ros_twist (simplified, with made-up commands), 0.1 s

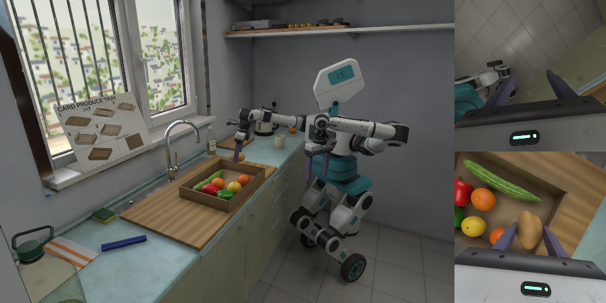R 619 -169 149, 15 -14 -98, -69 -73 0, 67. L 439 262 173, 0 0 -100, 100 -1 0, 89. Base. Camera 1331 1089 761, -43 -83 -37, -88 47 -3

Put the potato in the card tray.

right_twist: {linear: {x: 0.022, y: -0.008, z: -0.189}, angular: {x: 0.00, y: 0.00, z: 0.00}}
right_gripper: {position: 0.062}
left_twist: {linear: {x: 0.000, y: 0.000, z: 0.000}, angular: {x: 0.00, y: 0.00, z: 0.00}}
left_gripper: {position: 0.089}
cmd_vel: {linear: {x: 0.000, y: 0.000}, angular: {z: 0.00}}
